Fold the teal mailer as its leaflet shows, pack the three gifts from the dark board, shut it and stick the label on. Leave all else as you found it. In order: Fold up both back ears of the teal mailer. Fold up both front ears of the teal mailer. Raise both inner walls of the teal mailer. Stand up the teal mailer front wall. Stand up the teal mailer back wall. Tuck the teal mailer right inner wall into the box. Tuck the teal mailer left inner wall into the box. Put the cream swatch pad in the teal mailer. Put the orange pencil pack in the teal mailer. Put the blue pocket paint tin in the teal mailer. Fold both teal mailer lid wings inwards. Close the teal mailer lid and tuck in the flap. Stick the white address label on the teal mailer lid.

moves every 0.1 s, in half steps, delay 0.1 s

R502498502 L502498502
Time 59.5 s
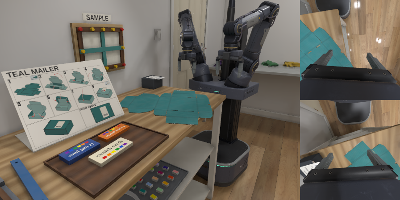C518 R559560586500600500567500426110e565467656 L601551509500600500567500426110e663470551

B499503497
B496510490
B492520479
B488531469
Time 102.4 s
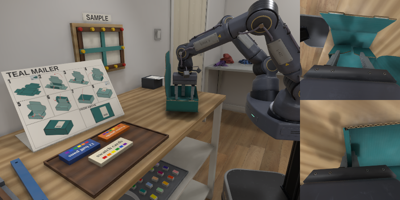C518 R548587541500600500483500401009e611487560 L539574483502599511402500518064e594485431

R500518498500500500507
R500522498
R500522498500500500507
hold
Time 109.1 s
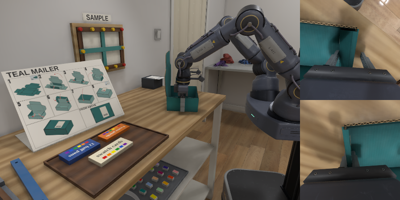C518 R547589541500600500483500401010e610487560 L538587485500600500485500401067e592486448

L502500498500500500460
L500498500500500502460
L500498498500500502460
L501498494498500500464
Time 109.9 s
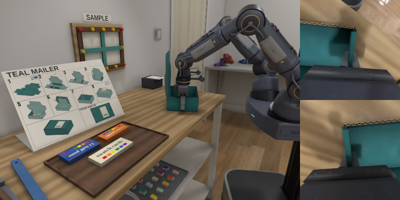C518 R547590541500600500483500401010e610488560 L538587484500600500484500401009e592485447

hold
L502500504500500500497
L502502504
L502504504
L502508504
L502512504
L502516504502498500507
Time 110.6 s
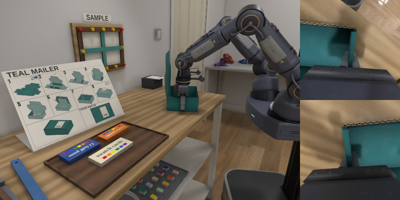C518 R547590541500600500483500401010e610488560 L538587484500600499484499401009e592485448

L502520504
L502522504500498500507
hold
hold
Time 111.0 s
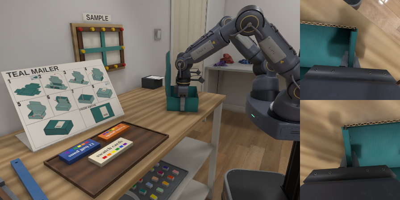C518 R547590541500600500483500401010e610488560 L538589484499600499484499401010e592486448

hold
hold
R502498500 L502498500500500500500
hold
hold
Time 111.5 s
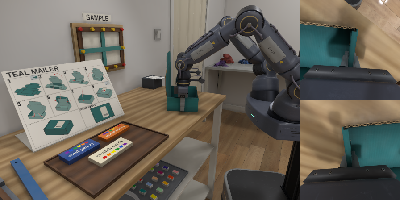C518 R547590541500600500483500401010e610488560 L538589484499600499484499401009e592486448

hold
R502500500500500500531 L502498500500500500531
hold
hold
hold
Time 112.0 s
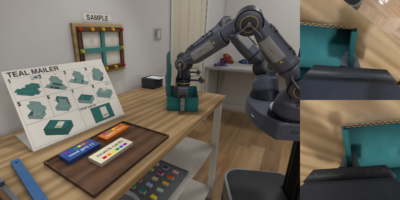C518 R547590541500600500483500401010e610488560 L538589484500600500484500401012e592486448

hold
hold
R502498498
R502468498 L502472500500498500500
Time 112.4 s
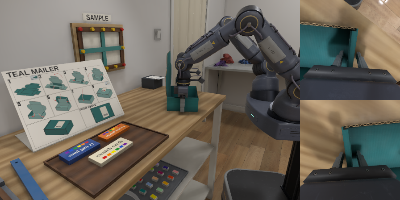C518 R547590541500600500483500401041e610488560 L538589484500600499484499401040e592486448

R502424500500498500500 L502430502
R506392503 L506396501
R510392505 L510394497
R530412517 L520410486
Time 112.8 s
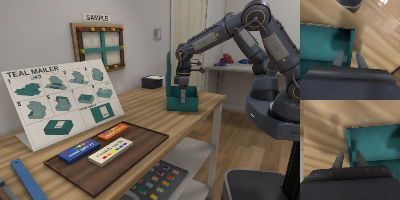C518 R548574542500600500484500401041e615483560 L538574484499600500485499401040e596482446

R561444532 L535444469
R588470547 L551468457
R601482553 L559482450500502500500
R607488557 L562488448
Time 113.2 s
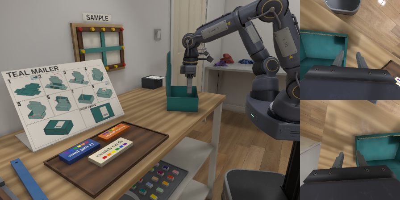C518 R561563549500600500484500401041e629475565 L546563478499600500484500401040e606475440

R609490557 L564490446
R607490555 L562492448
R609490557 L562492446
R605490555500502500500 L562490448500502498500
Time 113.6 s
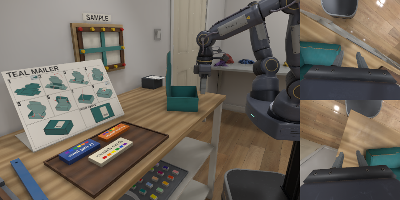C518 R584561561499600500484500401041e651468570 L559561467499600500484500401040e618469430

R605490555 L562490448
R607490557 L562490448
R609490557502502498500 L562490446
R580492542 L546492460
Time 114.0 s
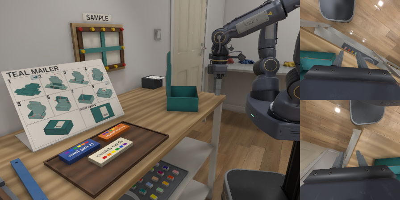C518 R606559573499600500483499402041e675467571 L572559456500600500483500401040e631467422

R538496518 L524496482
hold
hold
L500498500
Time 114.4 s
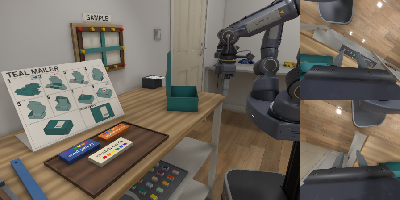C518 R614558577500600500482500402041e685468569 L576558452500600500483500401040e638466418

hold
hold
hold
B500503497
B501511490
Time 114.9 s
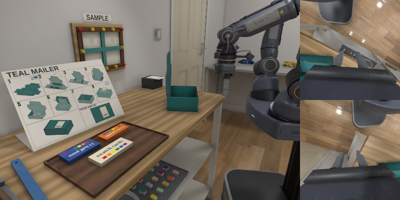C518 R613558577500600500482500402041e685468569 L576558452500600500483500401040e638466418

B502521479
B503532468
B504542459
B505551452
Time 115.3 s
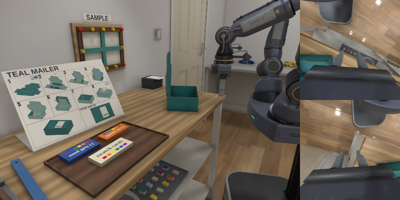C518 R617558571500600500475500403041e687467560 L571558449500600500476500403040e632466412

B507558444
B508562439
B509566434
B508568434
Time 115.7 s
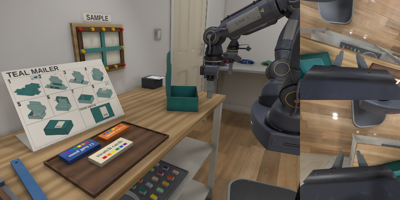C518 R623558556500600500459500409041e690467535 L557558443500600500460500408040e613466397

B508568433
B508568433
B508563438
R502500502 B507559443
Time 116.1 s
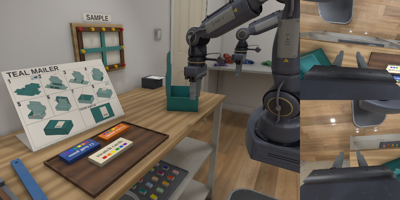C518 R628558537500600501442500418041e689468504 L541558440500600500443500418040e586466384

B506552449
B505543457
B504534466
B502524477
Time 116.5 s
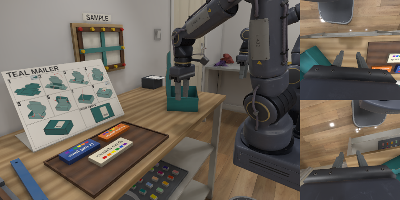C518 R628558523500600501431501427041e684468480 L528558439500600500432500427040e564466378

B501513488
hold
hold
hold
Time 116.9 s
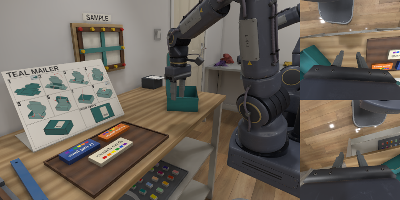C518 R628558520500600500429500430041e682468473 L525558440500600500429500429040e557466376

hold
hold
L463504468500526500533
L424508436500552500500
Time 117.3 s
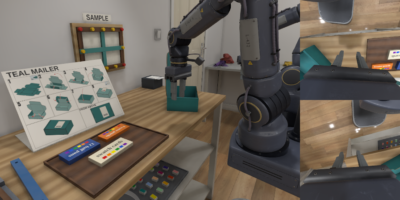C518 R628558520500600500429500430041e682468473 L525558439500600500428500431040e557466376

L407512422500562500500
L407512422500562500500
L405512422500564500500
L405512422500566502500
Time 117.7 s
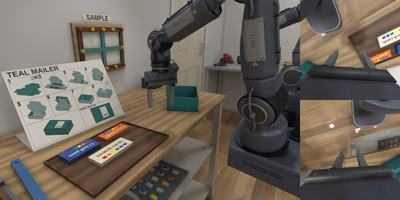C518 R628558520500600500429500430041e682468473 L505561423501600500405501468073e556467375

L404514420500568502500
L407516422500564502500
L407520422500564502500
L411520427500562502500
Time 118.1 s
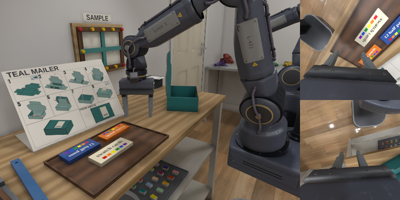C518 R628558520500600500429500430041e682468473 L485564407501600500401501515073e549469378

L411522425500562502500
L417524429500560502500
L448516455500538500500
L482504484
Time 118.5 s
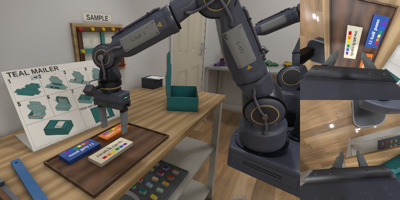C518 R628558520500600500429500430041e682468473 L467569392501600500416500555073e537475380

L500496500500502502500
hold
hold
L502500500
